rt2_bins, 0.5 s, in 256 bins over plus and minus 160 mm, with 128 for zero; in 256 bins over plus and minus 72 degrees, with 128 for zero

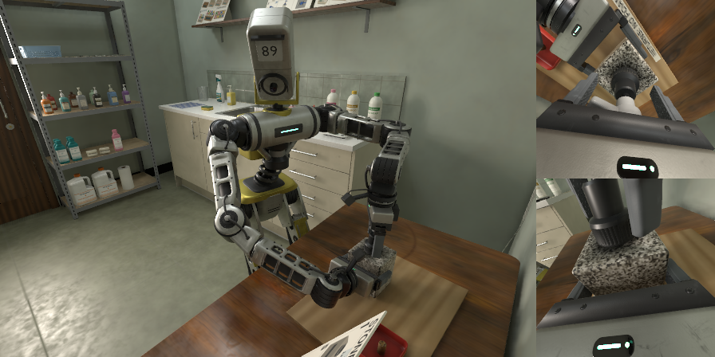R 496 -1 71, -16 96 -24, 99 17 0, 95. L 494 5 152, -1 1 -100, -71 71 1, 92. Base. Camera 871 -566 626, -77 48 -41, 54 84 -2

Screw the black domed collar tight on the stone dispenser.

0 128 128 128 128 128 128 59 128 128 126 128 128 208 42 128 128 128
